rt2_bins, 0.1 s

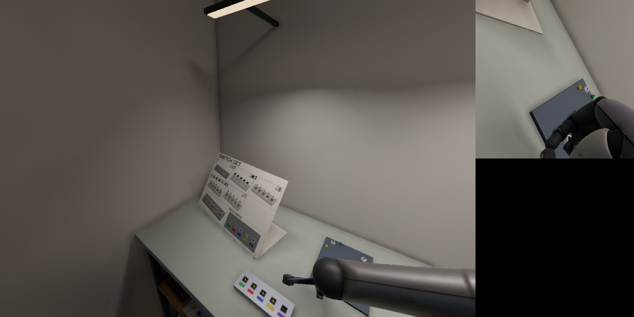R 478 -198 45, -3 -8 -100, 93 -36 0, 0, tips 14 30 90, 16 43 92, 6 37 61, -8 34 54. Base. Camera 143 5 562, 93 7 -36, 7 -100 0

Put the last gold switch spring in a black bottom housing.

0 122 143 127 128 128 120 255 128 128 128 128 128 128 128 128 128 128 128 128 128 128 128
